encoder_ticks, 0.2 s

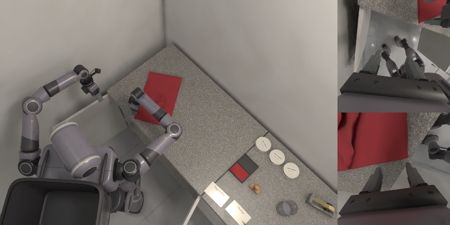R joints 81 44 -78 96 89 -88 -28, 477 -202 935, 2 17 -99, -98 20 1, 61. L joints 124 1 -126 61 -27 82 3, 476 6 1075, -19 -19 -96, -62 -74 27, 62. Torso joints 363. Camera -214 -472 2509, 39 4 -92, 6 -100 -1
2968,2551,1161,3138,3061,1047,1734,61,3462,2056,617,2736,1738,2986,2081,62,363

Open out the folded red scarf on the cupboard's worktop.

2961,2552,1159,3135,3056,1054,1730,61,3463,2056,617,2736,1738,2986,2080,62,363
